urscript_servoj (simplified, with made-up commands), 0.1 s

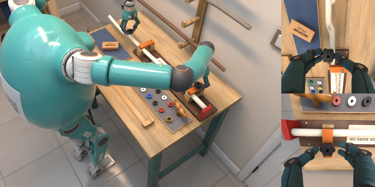R joints 76 75 -80 81 94 -71 -63, 504 -424 857, 1 -2 -100, 9 100 -1, 50, tips 0 -33 145, 12 34 146, -12 33 147. L joints 99 40 -95 80 -80 71 43, 520 95 881, -1 0 -100, 97 -25 -1, 29, tips 0 24 144, 12 -23 146, -12 -23 146. Torso joints 476. Base. Camera -255 -813 1849, 41 44 -80, 72 -69 0
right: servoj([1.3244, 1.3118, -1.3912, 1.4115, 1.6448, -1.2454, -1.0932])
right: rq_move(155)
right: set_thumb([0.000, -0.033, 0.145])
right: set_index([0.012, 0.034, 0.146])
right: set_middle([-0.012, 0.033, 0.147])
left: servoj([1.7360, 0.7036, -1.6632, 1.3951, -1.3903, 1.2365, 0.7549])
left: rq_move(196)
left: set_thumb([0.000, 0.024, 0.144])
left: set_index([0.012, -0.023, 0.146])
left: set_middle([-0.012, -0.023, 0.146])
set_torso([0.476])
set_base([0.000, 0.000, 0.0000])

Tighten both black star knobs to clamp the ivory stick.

right: servoj([1.3240, 1.3123, -1.3912, 1.4126, 1.6445, -1.2445, -1.0927])
right: rq_move(154)
right: set_index([0.012, 0.033, 0.146])
left: servoj([1.7670, 0.5500, -1.6502, 1.2154, -1.3526, 1.2649, 1.0264])
left: rq_move(225)
left: set_thumb([0.000, 0.001, 0.135])
left: set_index([0.012, -0.004, 0.140])
left: set_middle([-0.012, -0.005, 0.140])
